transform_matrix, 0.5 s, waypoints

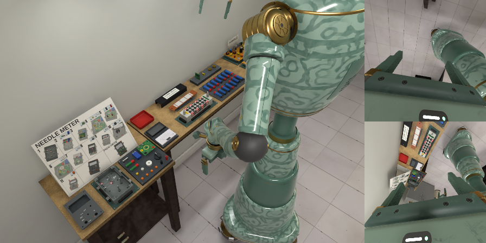R 496 -94 1367, 0 35 -94, -76 -61 -23, 110. L 109 340 994, 0 0 -100, 0 -100 0, 110. Base. Camera -347 895 1983, 53 -46 -71, -71 -70 -7
right matrix: 0.653 -0.757 0.001 0.496 -0.710 -0.612 0.348 -0.094 -0.263 -0.228 -0.938 1.367; gripper: 0.110
left matrix: 1.000 0.000 -0.001 0.109 0.000 -1.000 0.000 0.340 -0.001 0.000 -1.000 0.994; gripper: 0.110
base: 0.000 0.000 0.000

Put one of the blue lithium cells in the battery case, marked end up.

right matrix: 0.906 -0.201 0.371 0.554 -0.238 -0.970 0.055 -0.157 0.349 -0.139 -0.927 1.406
base: 0.001 0.000 0.000
